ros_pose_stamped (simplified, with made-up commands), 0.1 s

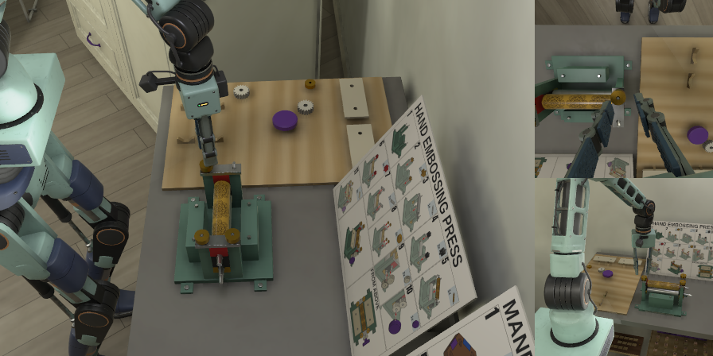R 445 -134 179, 1 0 -100, -27 96 0, 37. Base. Camera 575 -966 1046, -1 65 -76, 100 -2 -3
pose: {position: {x: 0.4447, y: -0.1341, z: 0.1789}, orientation: {x: -0.134, y: 0.991, z: 0.000, w: 0.004}}
gripper: {position: 0.0366}
base: {forward: 0.0000, left: 0.0000, turn_left: 0.000}

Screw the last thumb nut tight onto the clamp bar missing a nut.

pose: {position: {x: 0.4693, y: -0.0958, z: 0.1799}, orientation: {x: -0.279, y: 0.960, z: -0.003, w: 0.000}}
gripper: {position: 0.0376}
base: {forward: 0.0000, left: 0.0002, turn_left: 0.000}
